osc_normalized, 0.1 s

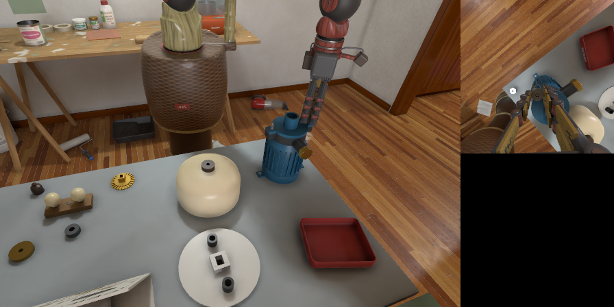R 524 399 202, -1 0 -100, 95 -31 -1, 27. Base. Camera 1147 142 583, -76 5 -64, 4 100 3

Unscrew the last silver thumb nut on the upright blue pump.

[0.000, 0.000, 0.000, 0.000, 0.002, 0.252, 0.67, 0.000, 0.000, 0.000]
